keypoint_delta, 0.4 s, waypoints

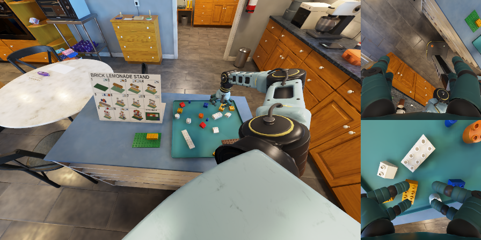R 264 595 579, 0 100 -1, -95 0 32, 33, tips 19 -25 110, 19 25 109, -19 25 109, -19 -25 109. L -465 81 -81, 0 100 0, 75 0 66, 112, tips 19 66 131, 19 -66 131, -19 -66 131, -19 66 131. Base. Head -41 52. Camera 646, 0 79 61, 100 0 0

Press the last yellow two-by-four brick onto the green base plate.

R538510519498500489500500515t500500500i500500500m500500500r500500500 L500500500500500500500500500 B500500500 E501500
